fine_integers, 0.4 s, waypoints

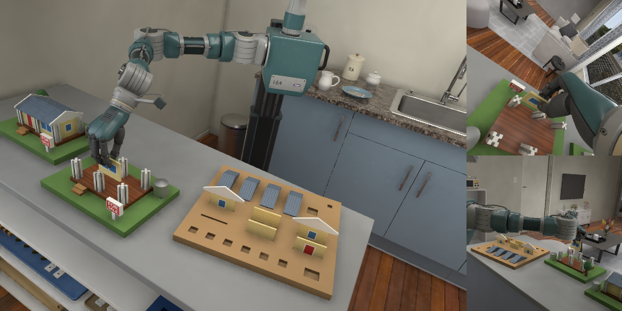R 588 -508 1017, 5 -2 -100, 86 -50 5, 2, tips 15 37 125, 24 55 126, 7 55 126, -10 40 63, -22 39 56. Base. Camera 1323 -265 1538, -85 9 -53, 1 99 15
58757,-50839,101681,26888,15462,488,212,1538,3744,12452,2360,5456,12590,672,5456,12569,-1028,4036,6263,-2178,3928,5641,0,0,0

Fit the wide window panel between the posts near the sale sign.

58648,-50901,100628,26793,15557,738,0,1511,4172,12324,2346,5265,12471,637,5304,12501,-1037,4054,6315,-2132,3922,5670,0,8,-1
